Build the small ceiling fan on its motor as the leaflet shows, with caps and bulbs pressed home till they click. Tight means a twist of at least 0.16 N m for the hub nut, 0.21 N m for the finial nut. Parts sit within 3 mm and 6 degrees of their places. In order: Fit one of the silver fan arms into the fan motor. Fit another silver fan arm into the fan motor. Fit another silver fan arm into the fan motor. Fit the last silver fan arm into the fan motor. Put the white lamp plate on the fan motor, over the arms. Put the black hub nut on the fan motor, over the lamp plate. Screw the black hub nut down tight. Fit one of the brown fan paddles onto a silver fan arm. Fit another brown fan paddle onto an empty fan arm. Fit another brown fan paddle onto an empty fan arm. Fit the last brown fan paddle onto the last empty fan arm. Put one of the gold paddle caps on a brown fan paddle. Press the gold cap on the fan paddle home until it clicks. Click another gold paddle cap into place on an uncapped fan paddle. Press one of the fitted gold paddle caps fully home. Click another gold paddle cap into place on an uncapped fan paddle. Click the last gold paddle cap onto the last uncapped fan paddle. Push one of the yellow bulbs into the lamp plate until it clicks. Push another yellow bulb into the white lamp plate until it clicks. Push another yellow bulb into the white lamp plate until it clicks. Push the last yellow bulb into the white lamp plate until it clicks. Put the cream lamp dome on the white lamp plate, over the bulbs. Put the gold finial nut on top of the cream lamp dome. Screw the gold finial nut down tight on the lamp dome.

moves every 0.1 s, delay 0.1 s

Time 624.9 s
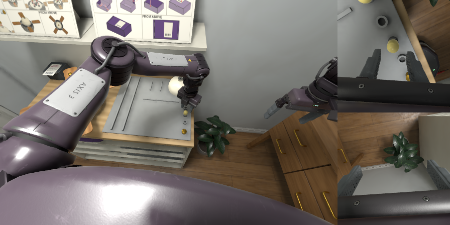C557 R600601306500600500402500518110e619516236 L520647349500600500579500438042e461547315 E510557

hold
hold
hold
hold
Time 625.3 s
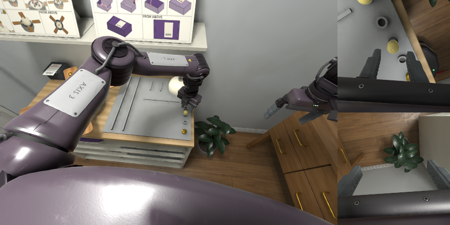C557 R601600306500600500402500518110e620516236 L521647349500600500579500438042e461547315 E510557

L496500499
hold
hold
hold
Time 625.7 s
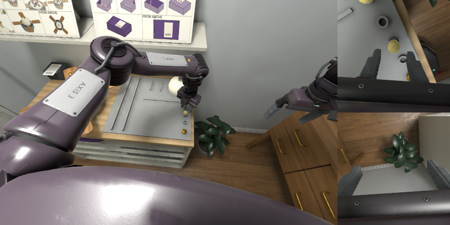C557 R601601306500600500402500518110e619516236 L520647349500600500579500438042e460547315 E510557

hold
L499505498
L499512498
L498519499
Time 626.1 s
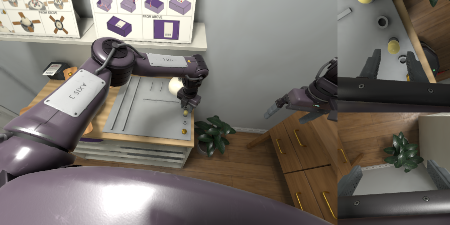C557 R601601306500600500402500518110e619516236 L520649349500600500579500438042e461548315 E510557

L498522499
L498519499
L499514499
L499508498
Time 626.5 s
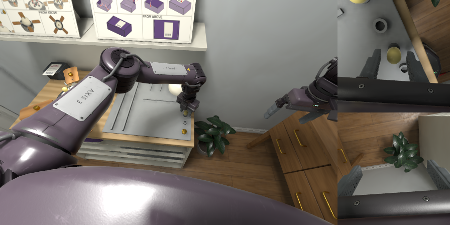C557 R601601306500600500402500518110e619516236 L520658349500600500579500438042e463553314 E510557

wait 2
L498499499500500500460
L498499499500500500460
L499499499500500500460
hold
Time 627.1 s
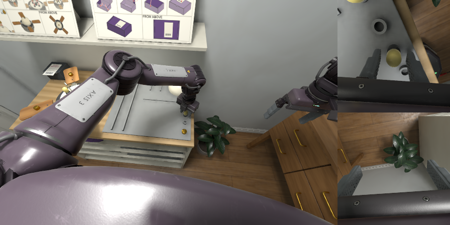C557 R601600306500600500402500518110e619516236 L520659349500600500579500438042e464555314 E510557

hold
L498499499500500500469
hold
hold
hold
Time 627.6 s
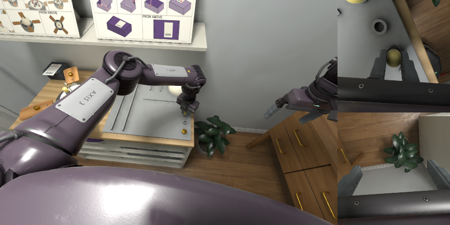C557 R601601306500600500402500518110e619516236 L520659349500600500579500438022e464555314 E510557

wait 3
L499494498
L499488498
L498484499
L497482499
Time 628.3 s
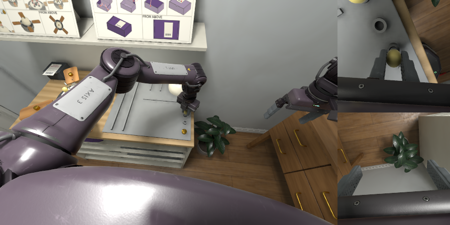C557 R601601306500600500402500518110e619516236 L520656349500600500579500438022e463553314 E510557

L494482499500498500500
L490481499500496500500
L480479499499493500500
L469476500499489501500
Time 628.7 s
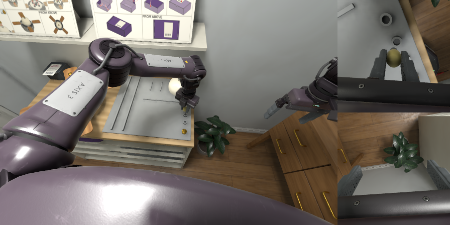C557 R601601306500600500402500518110e619516236 L517648349500600500581500442022e459548315 E510557

L454477500498484501500
L445479501498480501500e452485503
L440481501499478500500e449481498
L439482501500478500500
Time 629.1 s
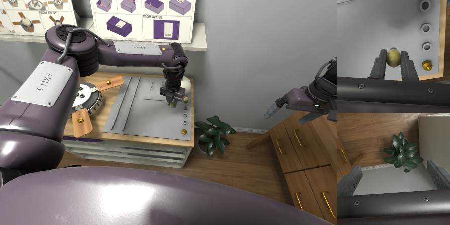C557 R601600306500600500402500518110e620516236 L497638350499600498594500465022e440542317 E510557

L440483502500478500500
L440483502500478500500e454486486
L439484503500478501500e457485483
L440485503501479501500e460491481
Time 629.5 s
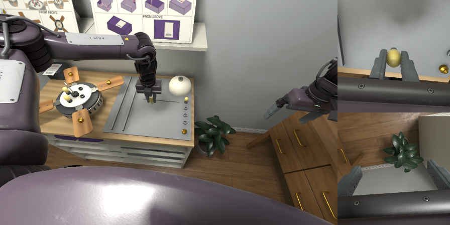C557 R601601306500600500402500518110e620517236 L470631351500600498600500499022e416535313 E510557

L439487503501480500500
L439488504501481500500
L438491504500483501500
L438493506500485501500
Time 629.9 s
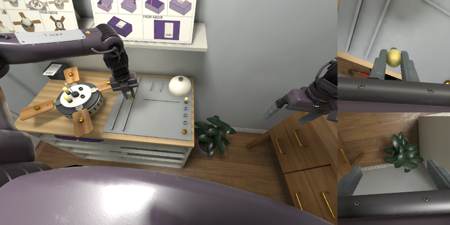C557 R601601306500600500402500518110e620516236 L444625353501600500596500529022e398533302 E510557

L439496506501486501500
L439498507501488501500e482501482
L438500507500490500500e487501486
L439501508500491500500e490503489
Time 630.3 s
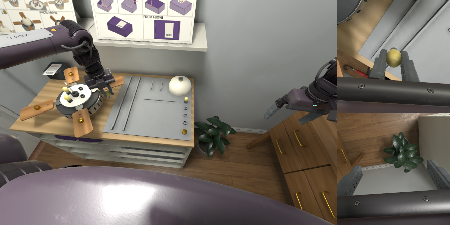C557 R601601306500600500402500518110e620516236 L416624356500600500588500548022e387535292 E510557

L439504508500492501500e495504495
L440506509500493501500
L446506508500495500500
L453506507501496500500
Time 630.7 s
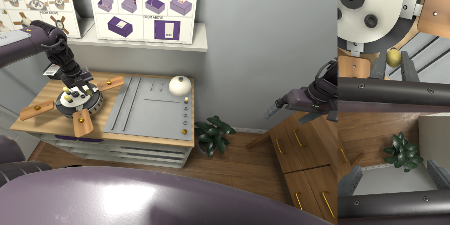C557 R601601307500600500402500518110e620516236 L389627360500600499582500558022e384537289 E510557

L467504505
L481502503500499501500
L493500500
L499499499
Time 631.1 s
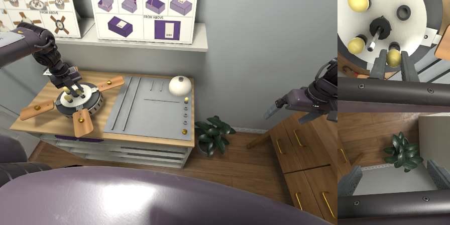C557 R601601306500600500402500518110e621516236 L376629362500600500580500560022e385538291 E510557

hold
hold
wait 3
L502499498
hold
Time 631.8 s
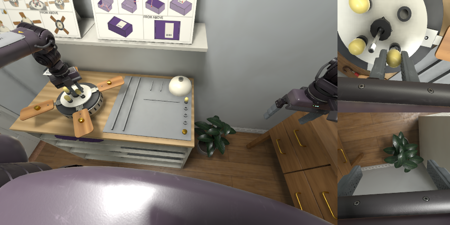C557 R601601306500600500402500518110e620516236 L376629362500600500580500560022e385539291 E510557

L502498499
L501498499
hold
hold
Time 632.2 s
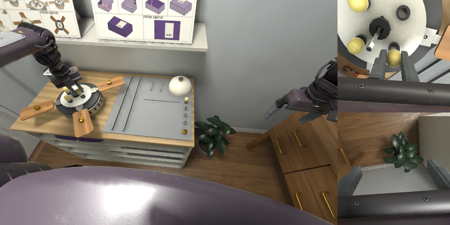C557 R601601306500600500402500518110e620516236 L377629362500600500580500560022e385538291 E510557

L501500499501500500500
L501502499
L501505498
L500507499
L500508499
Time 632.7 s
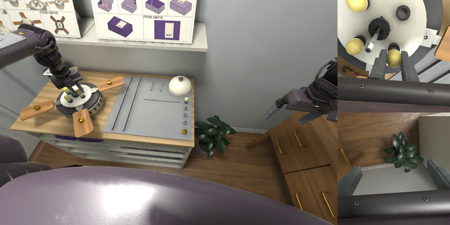C557 R601601306500600500402500518110e620516236 L377630362500600500580500560022e385539291 E510557

L501505499
hold
hold
L500502498
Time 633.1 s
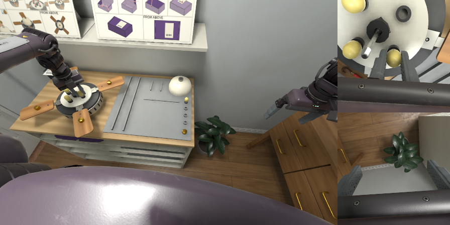C557 R601601306500600500402500518110e620516236 L377632363500600500580500560022e385540292 E510557

L500504498
L500507498
L500509498
L500510499
L500512499
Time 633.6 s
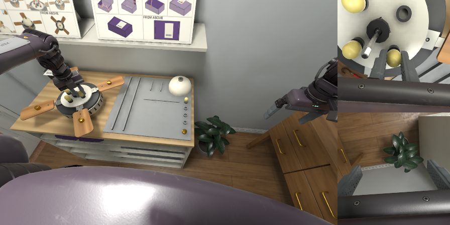C557 R601601307500600500402500518110e620516237 L376633363500600501580500560022e385540293 E510557

hold
hold
hold
L500508498
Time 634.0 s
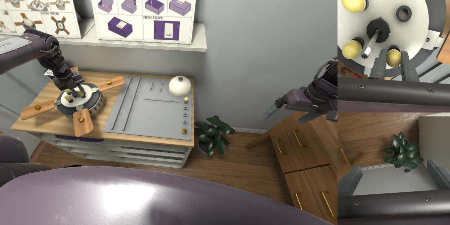C557 R601601307500600500402500518110e620516238 L376633364500600501580500560022e385541294 E510557

L500504498
L500500498
L500496498
hold
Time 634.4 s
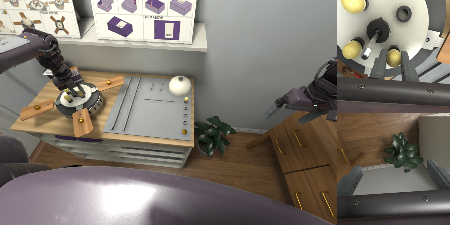C557 R601601307500600500402500518110e620516237 L377633362500600500580500560022e385540292 E510557

L501496498
hold
hold
L501498498
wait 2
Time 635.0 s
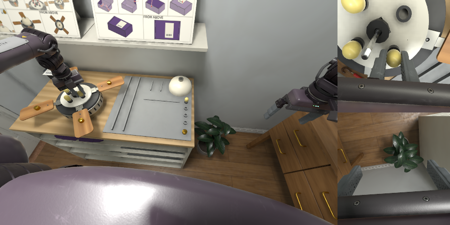C557 R601601306500600500402500518110e621516236 L377633362500600500580500560022e385540291 E510557

L501498498
hold
hold
hold
hold
L501499498500500500520
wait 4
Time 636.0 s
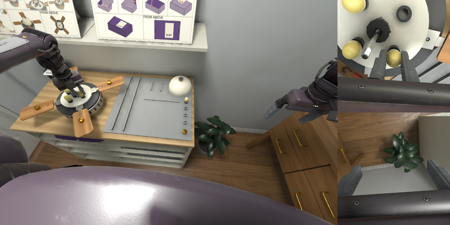C557 R601601306500600500402500518110e620516236 L377633362500600500580500560029e385540291 E510557

hold
hold
L500494499
L500487499
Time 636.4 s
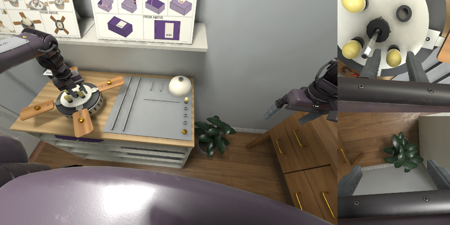C557 R601601306500600500402500518110e620516236 L377632362500600500580500560042e385540291 E510557

L500483499
L501482499
L502481498500501501500
L504480498
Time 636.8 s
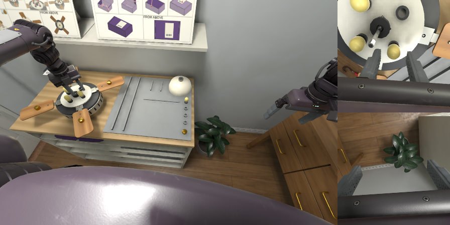C557 R601601306500600500402500518110e620516236 L377625362500600500580500560042e385538291 E510557

L511479498502504501500
L521477499504508502500
L536481499506513503500
L551492498508519505500
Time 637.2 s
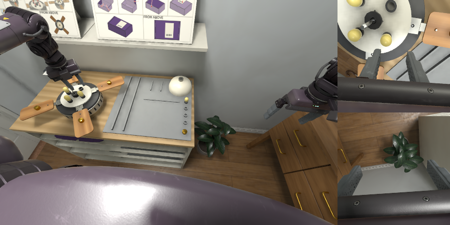C557 R601601306500600500402500518110e621516236 L384616363498600505585499552042e382535287 E510557

L560503499509520504500
L563510499508518503500e504498505
L563514499506516502500
L562515500505514501500
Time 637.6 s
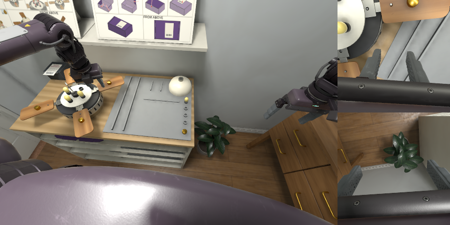C557 R601601307500600500402500518110e620516237 L410618363495598518597501526042e381535285 E510557

L561517499504513500500
L561518499504512499500
L561517500504511499500e527499527
L561516501504511500500
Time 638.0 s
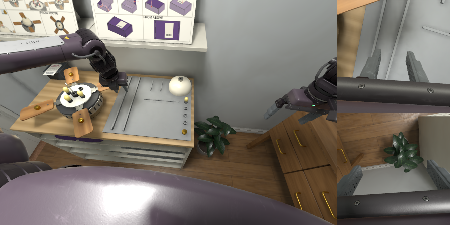C557 R601601306500600500402500518110e620516236 L437626363498597525600500507042e388535294 E510557

L561516502504511500500
L561516503504510499500
L561515504504510499500
L561514504503510499500e546507524
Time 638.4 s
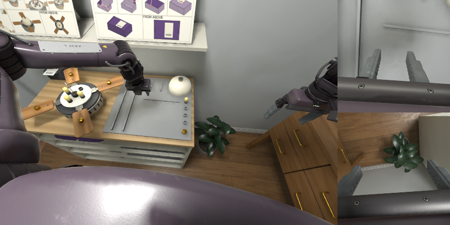C557 R601601306500600500402500518110e620516236 L464634365503595531600500491042e402536306 E510557

L561513505503510499500e549507521
L561513505504510499500
L561513505504510499500
L560513505504509499500
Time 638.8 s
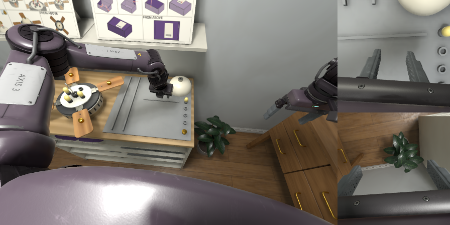C557 R601601306500600500402500518110e620516236 L492641367509594534597500475042e423541315 E510557

L557512506503509498500
L552511505503508498500
L540508504503506499500
L525504502502504499500
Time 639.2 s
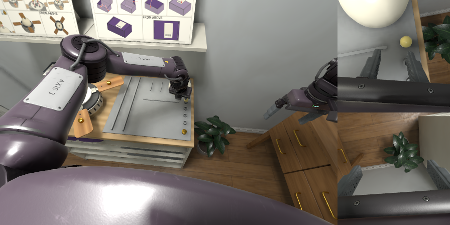C557 R601601306500600500402500518110e620516236 L517646370515592537593500463042e443547318 E510557

L511501501
L502500500
hold
hold
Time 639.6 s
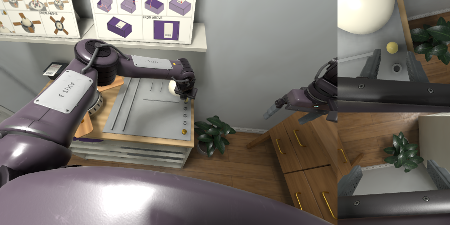C557 R601601306500600500402500518110e620516236 L522647371516591537592500461042e450550317 E510557

L499499499
hold
hold
L497499500
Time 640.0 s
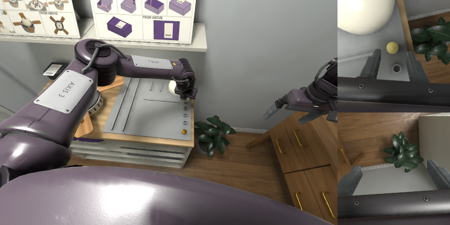C557 R601601306500600500402500518110e620516236 L522647371516591537592500461042e450550317 E510557

hold
hold
hold
hold
L500503503
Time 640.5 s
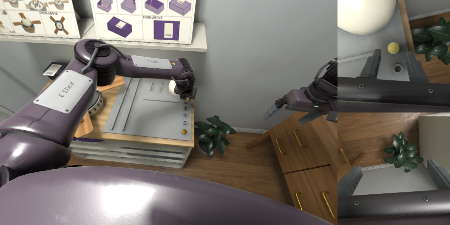C557 R601601306500600500402500518110e620516236 L522647371516591537592500461042e449550317 E510557

L502508507
L502516507
L501521505
L500520502
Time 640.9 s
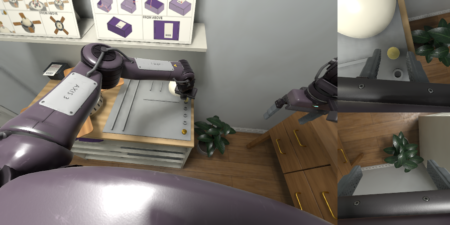C557 R601601306500600500402500518110e620516236 L523651374516591537592500461042e453553317 E510557

L499514500
L498507498
hold
hold
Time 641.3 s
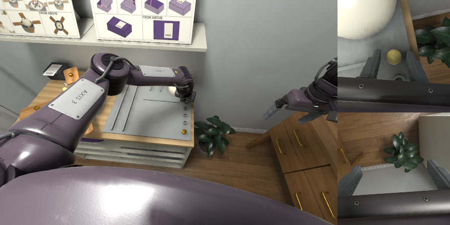C557 R601601306500600500402500518110e620516236 L523658374516591537592500461042e455557315 E510557

hold
L499499499500500500460
L499499499500500500460
L499499499500501500460
hold
L499499499500500500462
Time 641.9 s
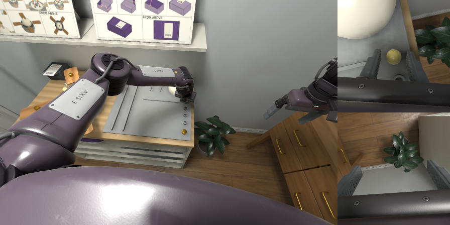C557 R601601306500600500402500518110e620516236 L523658374516591537592500460038e455557315 E510557

hold
hold
hold
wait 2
L498494499
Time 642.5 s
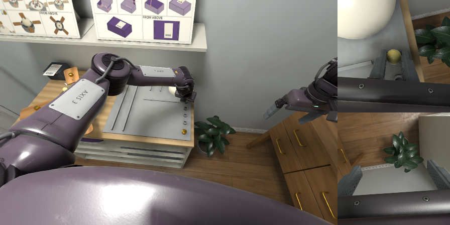C557 R601601306500600500402500518110e620516236 L523658374516591537592500460022e455557315 E510557

L498487499
L498483499e501490502
L497482499e500489502
L494481498500499500500e496489502
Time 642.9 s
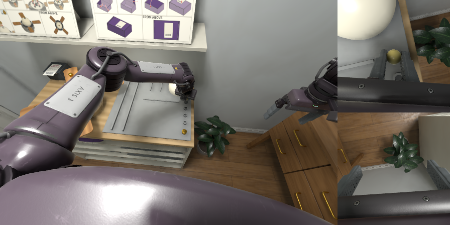C557 R601601306500600500402500518110e620516236 L523653374516591537592500460022e454554316 E510557

L490479496500497500500
L477477492499494500500
L464476488499491500500
L450480485498488500500
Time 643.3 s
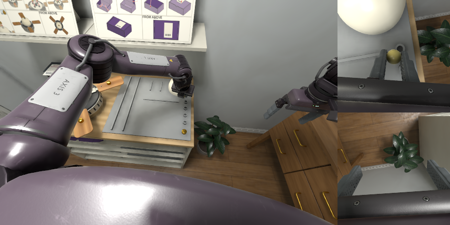C557 R601601306500600500402500518110e619516236 L515644372513592538594500467022e447547317 E510557

L440485484498485501500
L435488487498483501500e456489494
L434488491499482500500e456491491
L434488496499481500500e458492488
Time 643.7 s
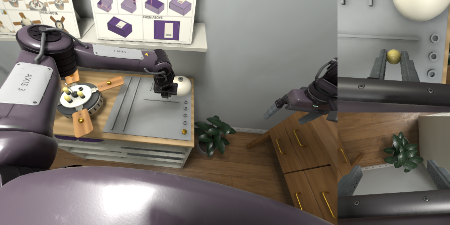C557 R601601306500600500402500518110e620517236 L490637366504592538599500489022e427541316 E510557

L433488500499480501500e462493486
L433487503500480501500e464494484
L433487505501481500500e466497483
L434486507501481500500e469497482
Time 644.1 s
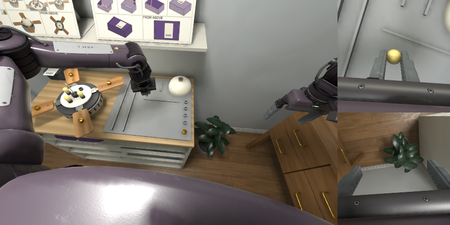C557 R601601306500600500402500518110e620516236 L461632367493593537598500519022e408538309 E510557

L435485508501480501500e475496483
L435485508501480501500e479496484
L436486508501481501500
L436488509501481501500
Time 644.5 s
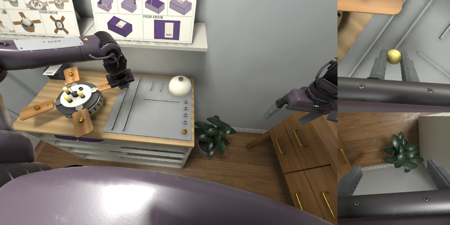C557 R601601306500600500402500518110e620516236 L432625371482592535588500548022e395536301 E510557

L435491508501481501500
L435493508501482501500
L435495507501483501500e493502494
L435500506501484501500e495502495
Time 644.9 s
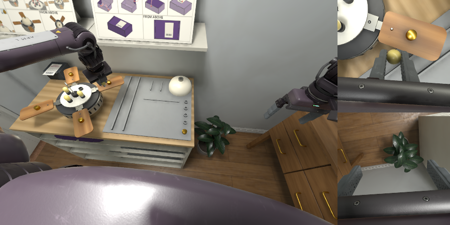C557 R601601306500600500402500518110e620516236 L404622375472591529571500570022e388537294 E510557

L436504505501486501500e497503497
L441508503500488500500
L450510502500490500500
L464509500500494501500
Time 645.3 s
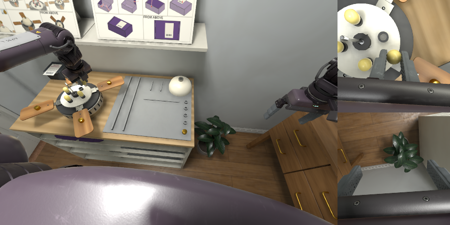C557 R601601306500600500402500518110e620516236 L379624377467591523557500582022e385538292 E510557

L480505499501497501500
L491502498
L498499499500500500500
hold
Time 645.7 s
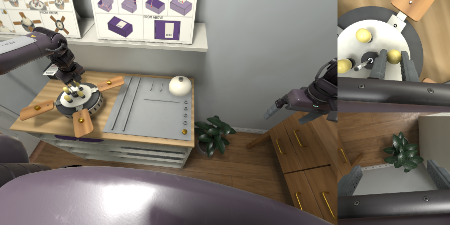C557 R601601306500600500402500518110e621516236 L368627377465591521551500586022e385540292 E510557

hold
hold
hold
L502499498
hold
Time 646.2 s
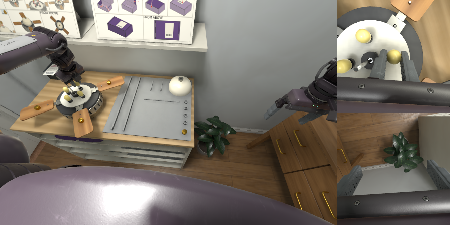C557 R601601306500600500402500518110e620516236 L368627377465591521551500586022e386540292 E510557

L501499498
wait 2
L501500499
L501501499
L500503499
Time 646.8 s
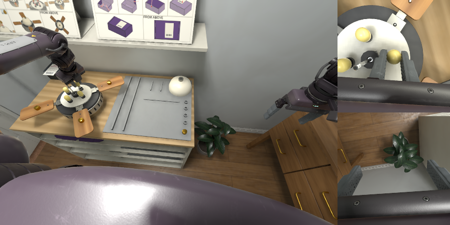C557 R601601306500600500402500518110e620516236 L368627377465591521551500586022e386541292 E510557

L500506498
L501508498
L501507499
L500503499
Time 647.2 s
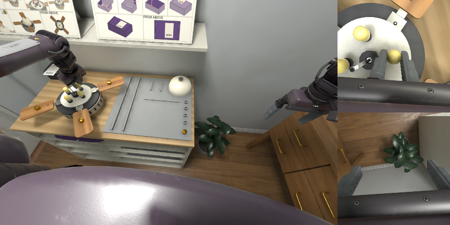C557 R601601306500600500402500518110e620516236 L369630377465591521551500586022e386542293 E510557

hold
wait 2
L501502498
L501504498
L500506498
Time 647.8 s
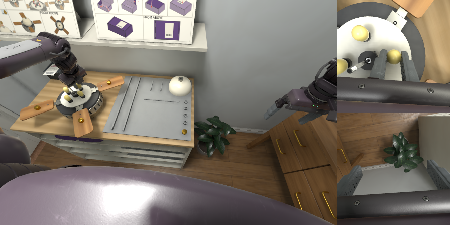C557 R601601306500600500402500518110e620516236 L368631377464591521551500586022e386542293 E510557

L500509498
L500511499
L500513499
L500513498499500498500
